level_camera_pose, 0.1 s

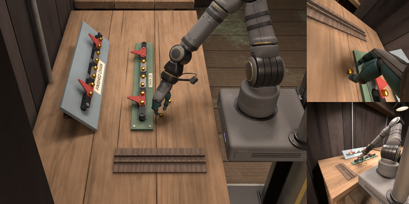R 31 953 1005, 0 100 0, -70 0 -71, 15, tips 12 20 104, 13 58 105, 6 37 62. Base. Camera 984, 0 67 74, 100 0 0
R508738501500600500430500429015t500500500i500500500m500500500 B500500500

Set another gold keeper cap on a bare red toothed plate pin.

R508742501500600500430500429012t500503500i500498500
